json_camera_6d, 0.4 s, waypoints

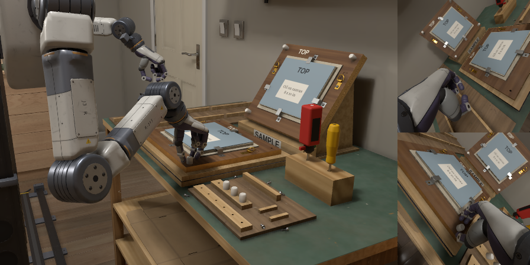R -27 66 1186, 1 95 30, 68 -23 70, 28, tips 15 25 124, 24 68 125, 6 68 126, -10 41 62, -22 40 55. L -164 -183 1536, 0 95 30, -100 0 -1, 5, tips 18 -33 106, 18 -61 108, 6 -43 74, -10 -40 66, -21 -39 60. Base. Camera 493, 0 -95 -30
{"right": {"position": [-0.027, 0.066, 1.186], "rotation": [-0.731, -0.200, 0.652, 0.682, -0.225, 0.695], "gripper": 0.028, "thumb": [0.015, 0.025, 0.124], "index": [0.024, 0.068, 0.125], "middle": [0.006, 0.068, 0.126], "ring": [-0.010, 0.041, 0.062], "little": [-0.022, 0.040, 0.055]}, "left": {"position": [-0.164, -0.183, 1.536], "rotation": [0.011, 0.301, -0.954, -1.000, 0.004, -0.010], "gripper": 0.005, "thumb": [0.018, -0.033, 0.106], "index": [0.018, -0.061, 0.108], "middle": [0.006, -0.043, 0.074], "ring": [-0.010, -0.040, 0.066], "little": [-0.021, -0.039, 0.060]}, "base": [0.000, 0.000, 0.000]}

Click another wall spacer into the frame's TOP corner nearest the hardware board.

{"right": {"position": [-0.013, 0.042, 1.157], "rotation": [-0.731, -0.200, 0.652, 0.682, -0.226, 0.695], "gripper": 0.028, "thumb": [0.015, 0.026, 0.124], "index": [0.025, 0.069, 0.125], "middle": [0.006, 0.068, 0.126], "ring": [-0.010, 0.040, 0.066], "little": [-0.022, 0.040, 0.058]}, "left": {"position": [-0.165, -0.183, 1.536], "rotation": [0.011, 0.301, -0.954, -1.000, 0.004, -0.010], "gripper": 0.005, "thumb": [0.018, -0.032, 0.106], "index": [0.018, -0.061, 0.107], "middle": [0.006, -0.044, 0.074], "ring": [-0.010, -0.040, 0.066], "little": [-0.021, -0.040, 0.060]}, "base": [0.000, 0.000, 0.000]}
